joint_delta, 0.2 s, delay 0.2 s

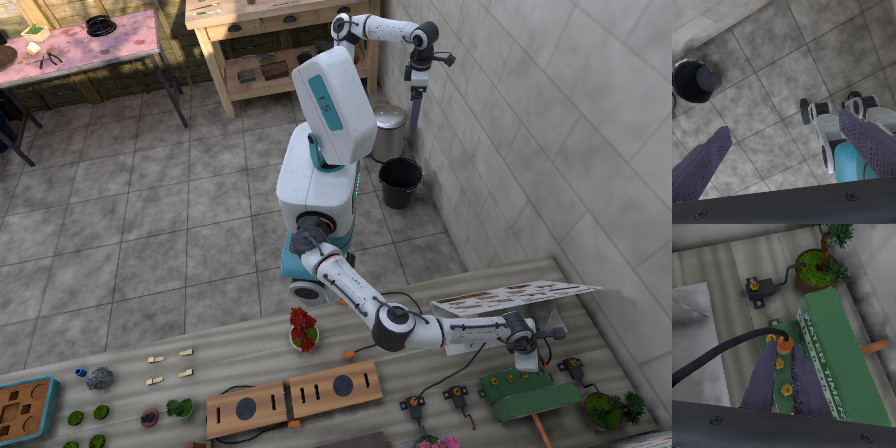R joints 102 46 -118 64 92 -46 27, 703 -408 169, 53 -5 -85, -9 -100 0, 17. L joints 0 129 33 109 -41 101 -144, 311 314 441, 0 0 -100, 0 -100 0, 128. Torso joints 396. Base. Camera 236 -732 1273, -12 55 -83, 99 14 -6

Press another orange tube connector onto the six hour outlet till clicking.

R500501500502499501502483 B524500508
